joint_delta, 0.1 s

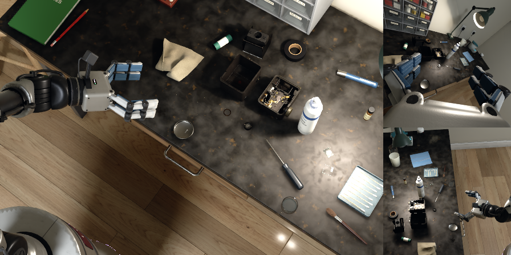R joints -20 13 130 -97 54 -61, 526 -35 1110, 68 -60 -41, -51 -80 32, 120. Torso joints 36. Camera 204 -479 2196, 26 26 -93, 58 -81 -6

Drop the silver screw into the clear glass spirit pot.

R500491496509498484501 T486
